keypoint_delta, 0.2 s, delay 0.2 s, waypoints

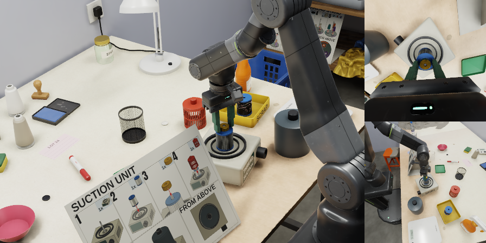R 41 1004 1469, 0 100 0, -86 0 -51, 37. Camera 1157, -4 56 83, 100 8 0

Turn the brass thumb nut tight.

R500501499469499481532499519
